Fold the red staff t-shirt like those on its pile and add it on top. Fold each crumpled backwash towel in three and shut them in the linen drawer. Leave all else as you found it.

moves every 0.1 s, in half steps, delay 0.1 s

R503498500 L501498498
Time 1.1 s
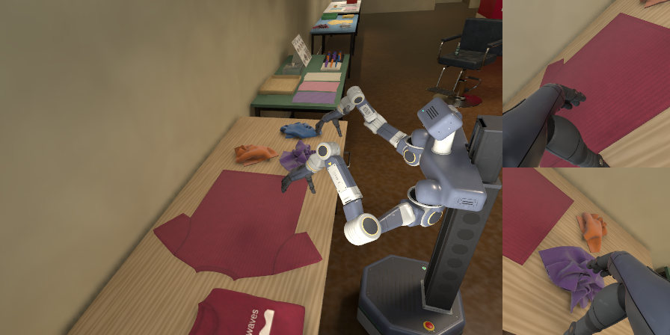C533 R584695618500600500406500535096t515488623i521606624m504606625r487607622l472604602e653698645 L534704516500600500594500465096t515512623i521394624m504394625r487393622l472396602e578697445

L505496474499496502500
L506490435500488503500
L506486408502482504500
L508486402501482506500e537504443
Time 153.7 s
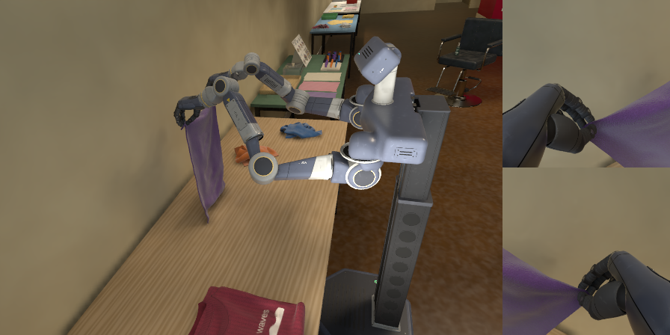C533 R449623583461591512413459527000t516543622i521558626m504556625r488551622l472553609e544639595 L430623523461591512587541473001t518458622i521442626m504443625r487449621l472447609e500638457

R546534485499500494500 L545534486498500493500
R545534486499498494500 L546534485498500493500
R545534486498498493500e514522518 L545534486498500493500
R544534488498500493500e514524515 L544534485498500493500
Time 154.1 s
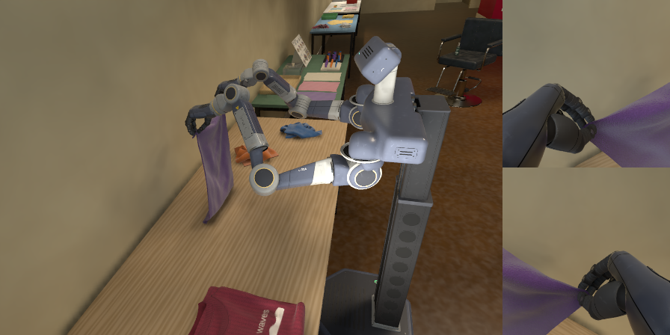C533 R459631580464593511411463527000t516543622i521558626m504556625r488551622l472553609e546647599 L440631519464593511589537473001t518459622i521442626m504443625r487449621l472447609e500644451

R545534486498500493500e512528511 L545534486498500493500
R545534486498500493500 L545536486498500493500
R545534486499500494500 L545536486
R545534486499500494500 L545534486499500494500
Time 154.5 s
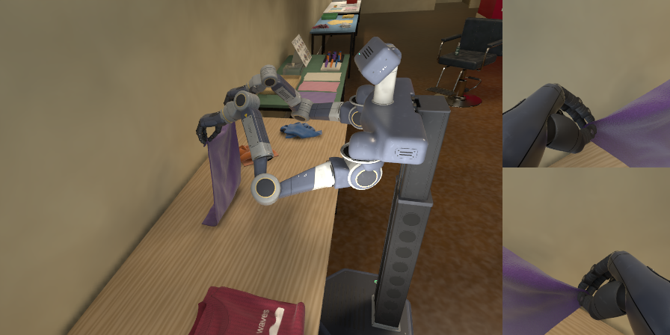C533 R468639577468594510410467528000t516543622i521558626m504556625r488551622l472553609e550653603 L450639517468594510590533472001t518459622i521442626m504443625r487449621l472447609e501651447

R542536487499500494500 L542536487498500493500
R541540485499500494500 L541538488e508524483
R541540488498500493500 L541540488498500496500i499512496
R541538488 L541538488499502494500
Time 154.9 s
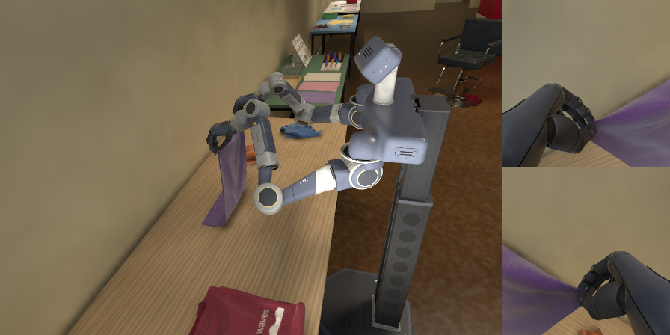C533 R477648574472596509409470528000t516543622i521558626m504556625r488551622l472553609e553660604 L459647514471595509591530472001t518459622i521442626m504443625r487449621l472447609e503657444

R541540488499500494500 L541540485498500493500
R541540488499500494500 L542540487498500493500
R541540485499500494500e518528506 L541540488
R541540485499500494500e518526506 L540538487498500496500t499485494
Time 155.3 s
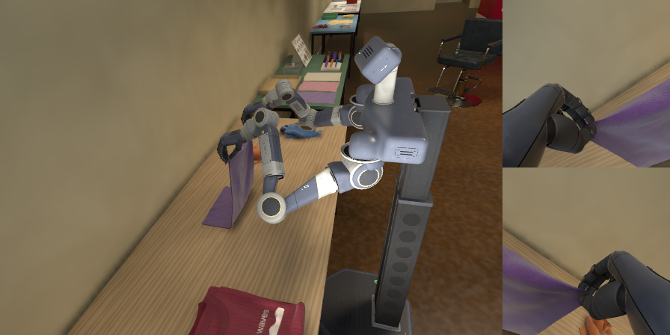C533 R486657571475596508408474528000t516543622i521558626m504556625r488551622l472553609e557667605 L468657511475597508592526471001t518459623i520443626m504444624r487449621l472447609e505664441

R541538488498500496500i500488496 L540538487499500494500
R541540488498500496500 L541540488499500494500
R541540488499500494500 L542540487498500496500i500512495e516526485
R538536489499500494500m500494498l500499500 L538536489498500496500
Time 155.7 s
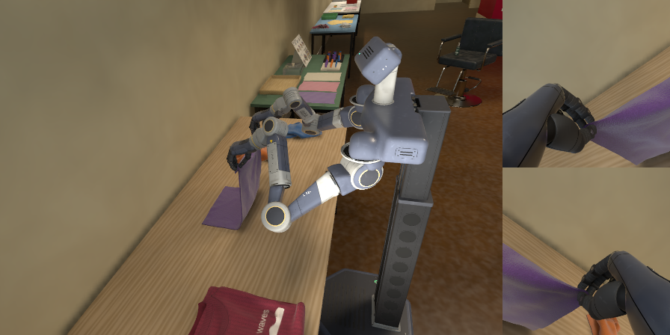C533 R495666569478597507407477529000t516543622i521558626m504556625r488551622l472553609e561674606 L476666508478597507593523472001t518459623i520443626m504444624r487449621l472447609e508672438

R524522491r500499500 L523522492
hold
Rt501515494i499488495 L503500500
hold
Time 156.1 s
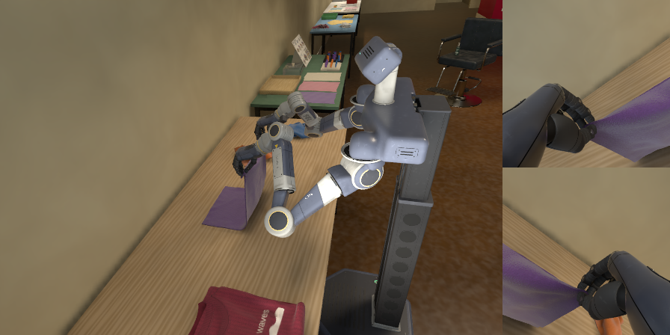C533 R499670567480598507407479529000t516542623i521558626m504555625r488550622l472552609e564678606 L480670507480598507593521472001t518459623i521442626m504444624r487449621l472447609e510675436

hold
hold
R503498500
R502498501 L500498500
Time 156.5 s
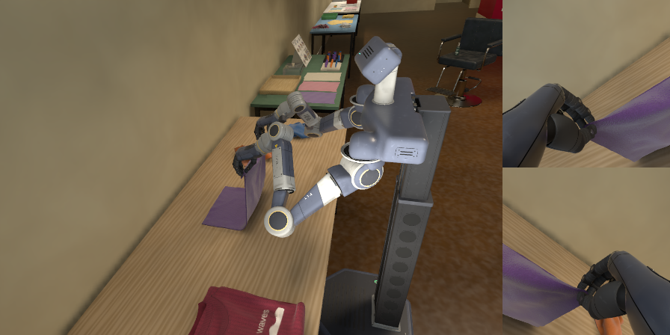C533 R499670567480598507407479529000t517543623i522558626m504555625r488550622l472552609e564678606 L480670507480598506593521471001t518459623i521442626m504444624r487449621l472447609e510675436

hold
hold
hold
hold
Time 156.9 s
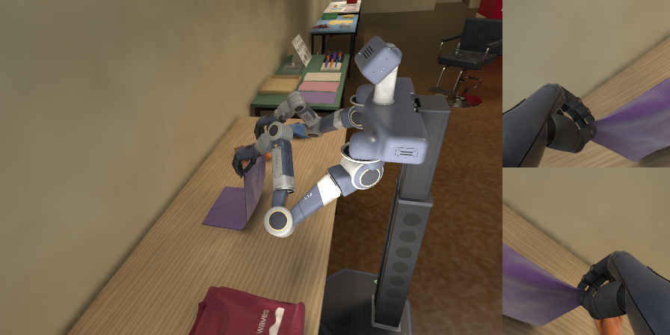C533 R499670567480598507407479529000t517543623i522558626m504555625r488550622l472552609e564678606 L480670507480598506593521471001t518459623i521442626m504444624r487449621l472447609e510675436

hold
hold
hold
hold
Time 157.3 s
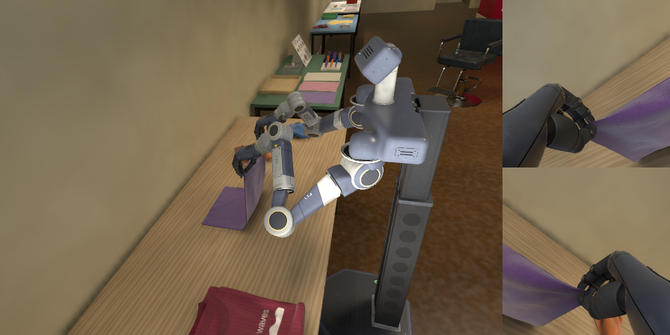C533 R499670567480598507407479529000t517543623i522558626m504555625r488550622l472552609e564678606 L480670507480598506593521471001t518459623i521442626m504444624r487449621l472447609e510675436

hold
hold
hold
hold
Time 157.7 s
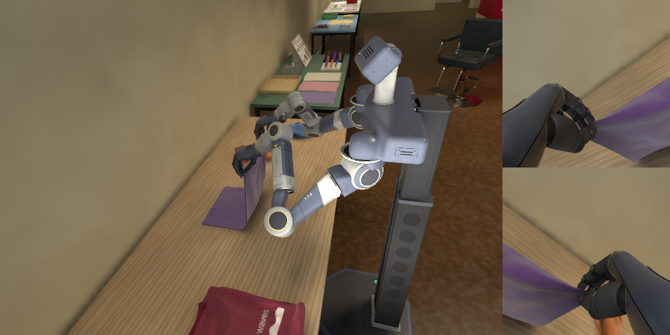C533 R499670567480598507407479529000t517543623i522558626m504555625r488550622l472552609e564678606 L480670507480598506593521471001t518459623i521442626m504444624r487449621l472447609e510675436

hold
hold
hold
hold
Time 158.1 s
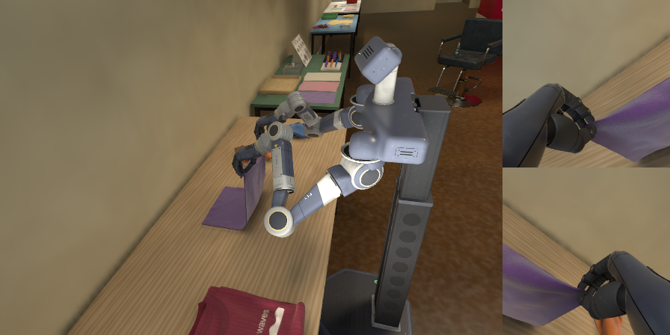C533 R499670567480598507407479529000t517543623i522558626m504555625r488550622l472552609e564678606 L480670507480598506593521471001t518459623i521442626m504444624r487449621l472447609e510675436

hold
hold
hold
hold
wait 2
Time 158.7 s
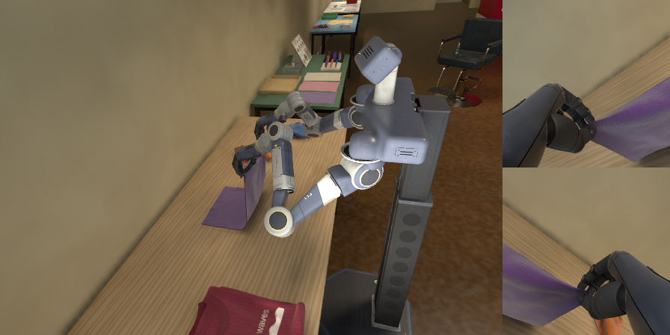C533 R499670567480598507407479529000t517543623i522558626m504555625r488550622l472552609e564678606 L480670507480598506593521471001t518459623i521442626m504444624r487449621l472447609e510675436

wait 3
R519518494498500496500 L522520494498500496500
R538540489496500492500 L538540489498500493500
R545546486497500490500 L544546488497500490500
R545546486499500492500 L545546486497500490500
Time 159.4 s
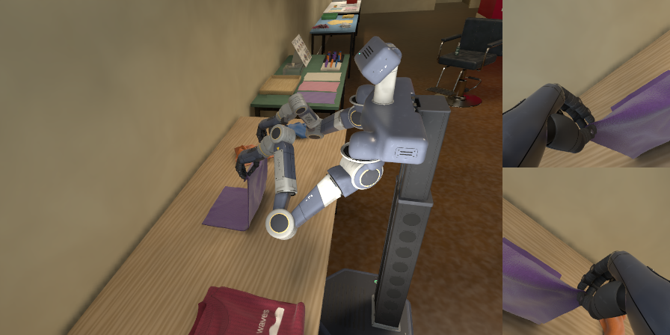C533 R502674566483598505406482529000t517543623i522558626m504555625r488550622l472552609e566681605 L484674506482598505594519471001t518459623i521443626m504444624r487449621l472447609e512678435

R544546488499500492500e531530498 L544546488497500490500e524530488
R544546488497500490500e534530498 L544546488497500490500e525528486
R544546488497500490500e535532493 L544546488497500490500e527530487
R544546488497500490500e536534492 L544548488496500492500e528532489
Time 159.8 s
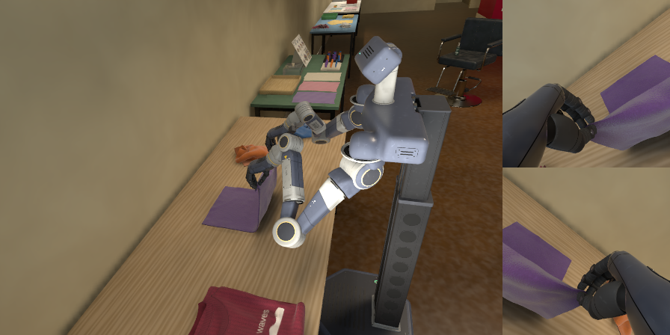C533 R512685564489599503405489529000t517543623i522558626m504555625r488550622l472552609e573688604 L493685503489599504595511471001t518459623i521443626m504444624r487449621l472447609e518685433

R541546488497500490500e534532491 L542546487497500490500
R541544488497500490500 L541544488497500490500
R540542487497500490500 L540544490497500490500
R540544487496500489500 L540544487496502489500
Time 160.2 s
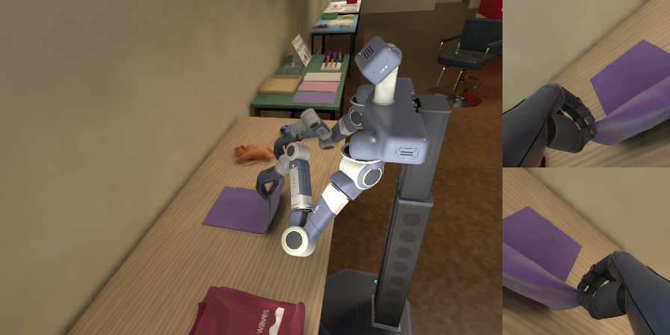C533 R521695561496600501405496530000t517542623i522558625m504555625r488550622l472552609e581696602 L503695501496600501596504471001t518459623i521443626m504444624r487449621l472447609e525692430

R540544487496500489500i499488496 L540544487496502489500
R538542489497500490500 L538542489497500490500
R532534491499500492500 L532532491497500490500
R522524494499500492500 L523522492498500493500e516508492
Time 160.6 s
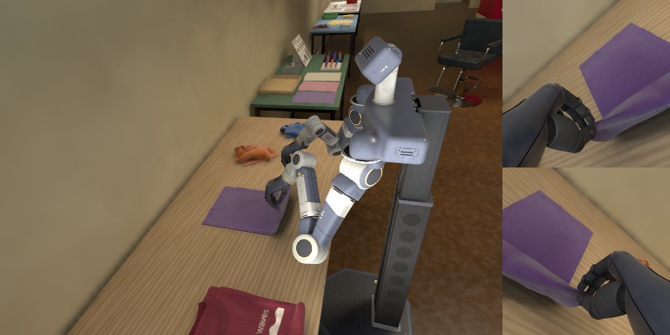C533 R530705558504600498405504530000t517542623i522557626m504554625r488550622l472552609e591703598 L511705498504600499595496470001t518459623i521443625m504444624r487449621l472447609e534699427

R518520496499500492500i499488496e516504499 L519520494498500493500e514504491
R515520496498500493500 L514520495498500493500
R497518500498500493500l500499500 L496518502498500493500
R477516508498500493500i498488495r500499500 L477518508498500493500
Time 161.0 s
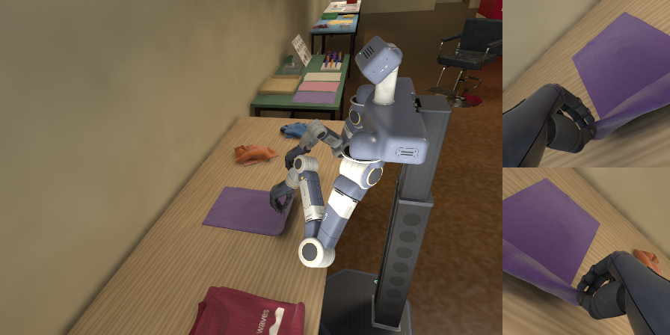C533 R534710557509600497405510529000t517542623i522557626m504554625r488550622l472552609e596705597 L515710497509600497595490470001t518459623i521443625m504444624r487449621l472447609e538701426

R464516511498500493500t500516493 L467516511498500493500
R464516511499500494500 L464516511498500493500
R467518511499500494500m501495498 L464520511499500494500
R466522509498500496500 L466522509499500494500
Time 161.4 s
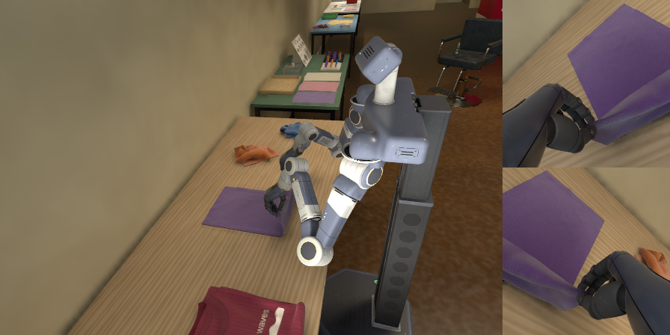C533 R528714559515599496406516529000t516542623i521557626m504554625r488549622l472551609e593704597 L509714499515599495594484471001t518459623i521443625m504444624r487449621l472447609e536700427

R466524509498500496500 L467522511499500494500
R466524509499500494500 L466524509499500494500m500504499
R466524512499500494500e482490507 L464526511e485492504
R466526512498500496500e484490508 L464524511500500497500
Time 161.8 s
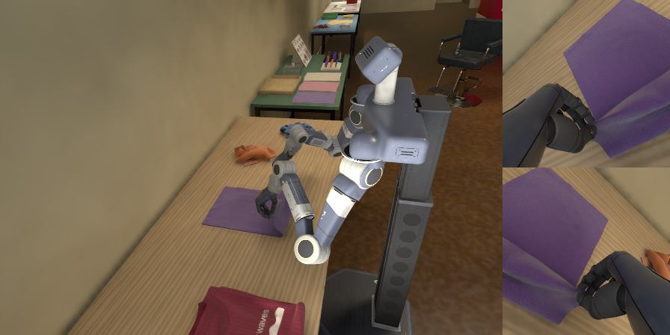C533 R520719561520598494407520529000t516542623i521557626m504553625r488549622l472551609e589702597 L501720501520598494593479471001t518459623i521443625m504444624r487449621l472447609e534699429

R470526510498500496500 L471524509498500496500
R474524508498500496500 L477526508499500494500
R477524508 L477526508
R477526508500500497500 L475526507500500497500
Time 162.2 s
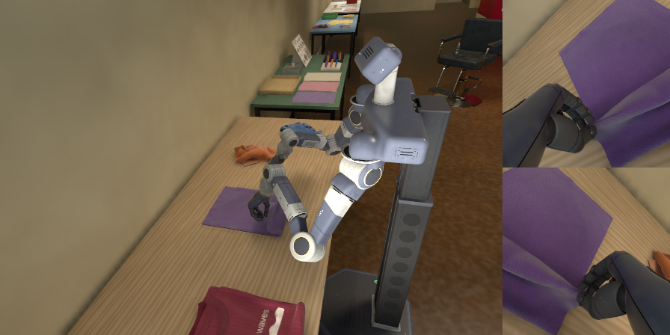C533 R513725563524597493407525529000t516542623i521557626m504553625r488549622l472551609e586701598 L494725503523597493593475471001t518459623i521443625m504444625r487449621l472447609e531698430

R476526505498500496500 L475526507498500496500m501504498
R477526508498500496500 L477524508
R482524507 L482524507500500497500
R488524503500500497500 L488524503500500497500
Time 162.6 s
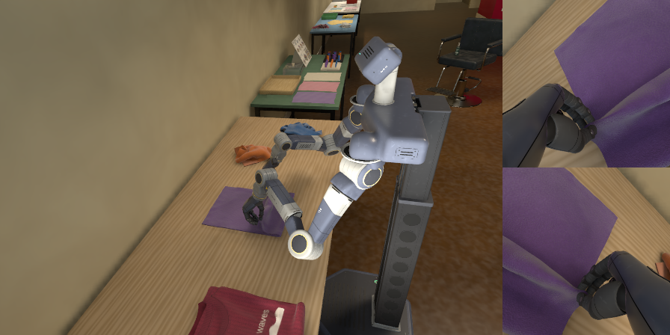C533 R507731565527596492408528528000t516542623i521557626m504553625r488549622l472551609e583700598 L489731505526596492592473471001t518459623i521443625m504444625r487449621l472447609e530698432

R490524503 L489522502500500497500
R490522503498500499500 L490522503
R490522503498500499500 L489522504500500497500
R490522503500500497500 L490522503
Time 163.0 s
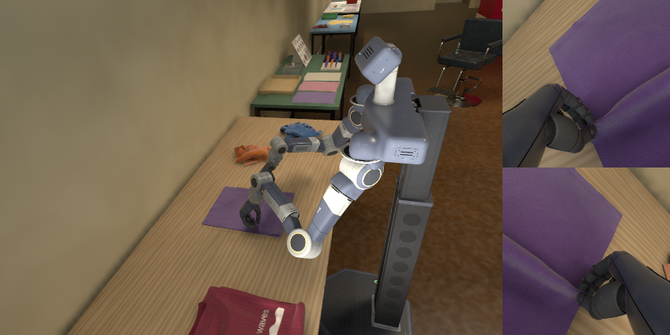C533 R504737566529595491409530528000t516542623i521557626m504553625r488549622l472551609e582700597 L486737506528595491591470471001t518459623i521443625m504444624r487449621l472447609e529698434

R495514504 L494512501
L500504500
R501498498
hold
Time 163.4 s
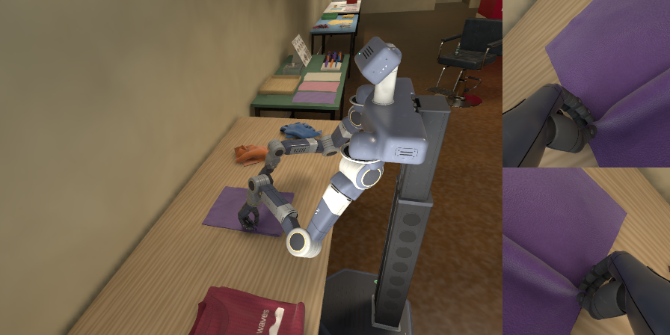C533 R503740567530595491409531528000t516542623i521557626m504553625r488549622l472551609e581700596 L484740506530595491591469471001t518459623i521443625m504444624r487449621l472447609e529698435

R503498500500500503500 L503500500500498503500
R503498500503500512500e519506502 L504498498503498512500e511504488
R507498498508500523500 L507496498506500522500
R508496499510500527500 L507496498508500526500
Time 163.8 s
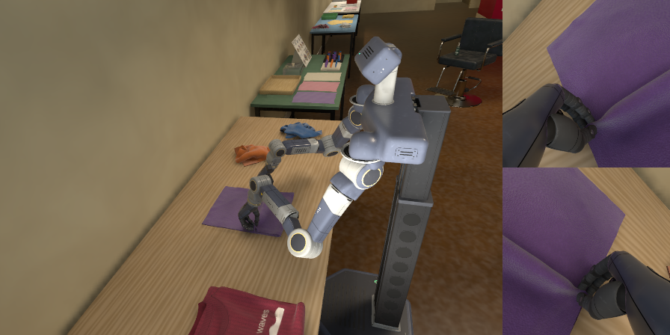C533 R503740567526596492408527528000t516542623i521557626m504553625r488549622l472551609e583701596 L484740506526596492592473472001t518459623i521443625m504444624r487449621l472447609e530699433

R507496498509500529500 L507498498509500529500
R506496499509500529500 L507498498509500529500
R506498499507500528500 L506498499509500529500
R507498498507500528500e553520475 L504498498509500529500
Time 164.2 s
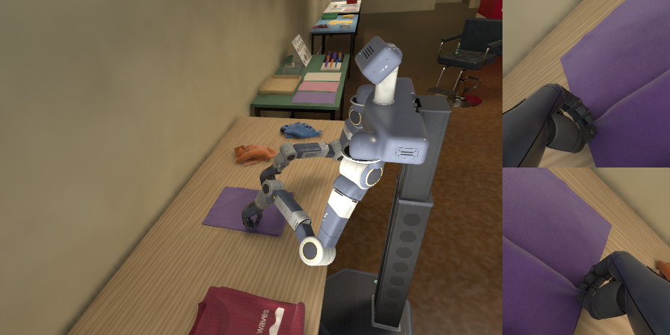C533 R503739567505600499405505529000t516542623i521557626m504554625r488549622l472551609e595707593 L484739506505600498596495471001t518459623i521443625m504444625r487449621l472447609e540704429

R507498498510500527500 L507498498510500527500
R506498499510500527500 L507498498510500527500e550514483
R505498496508500526500 L506498499508500526500
R504498498505500516500 L503498500504500515500
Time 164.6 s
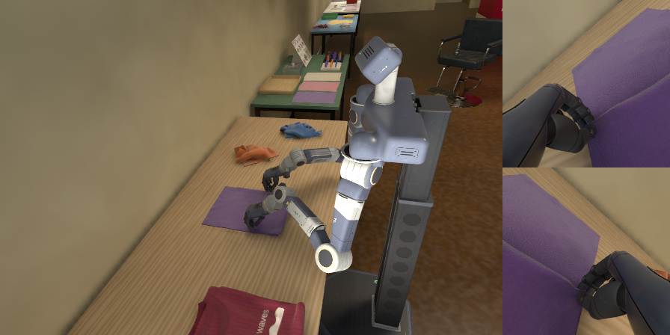C533 R503739567484599505406483529000t516542623i521557626m504554625r488549622l472551609e607711586 L484739506484599505594517471001t518459623i521442626m504444625r487449621l472447609e552708426

L503500500501502506500
hold
hold
hold
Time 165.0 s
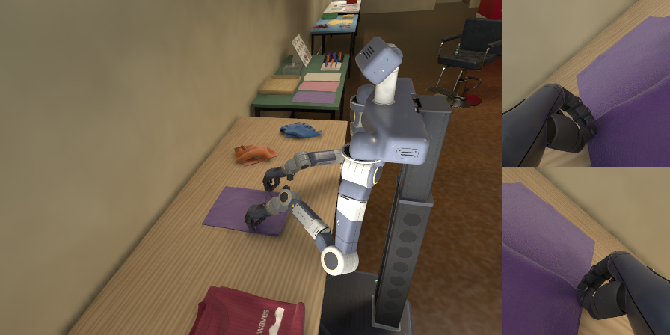C533 R503739566477597507407476528000t516542623i521557626m504554625r488549622l472551609e611712584 L484739506477597507593524471001t518459623i521442626m504444625r487449621l472447609e556708424

hold
R500498500t501512495i500490496m500498498r499503500l500502501 L500496500t499488496i500510497m500502499r500498500l500498500
R497498500t500498500i500501499m500508500r499513501l498510501 L497496500t498502499i500499499m500493500r500490501l499489501
R497498500t499481502i500514500m500517500r499523501l499522501 L496498502t497518502i500486500m500485501r500479501l499480501
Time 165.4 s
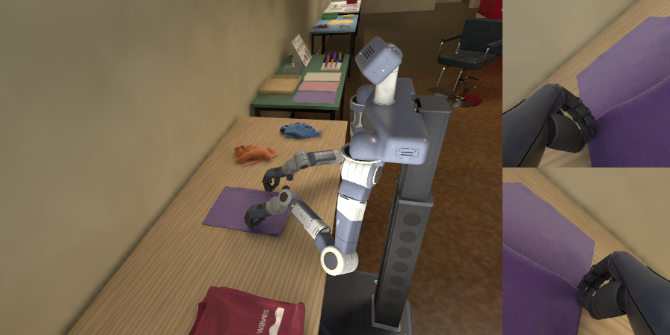C533 R503739567477597507407476528000t517542623i521558626m504555625r487551622l472552610e611712585 L484739506477597507593524471001t518459623i521442626m504443625r487448621l472446609e555708425

R497496500t498475502i499518500m500515500r500525500l501524499 L496498502t497524501i500482499m500482500r501482500l500482500
R497496500t499476501i500517500m500516500r501516499 L497496500t498523502i500483500m500486500r501490499
R496496502t499488500i500508500m500509500l502508499 L497496500t499512500i500492500r500492499l501492499
Rt500496500 L497496500t500504500i500498500
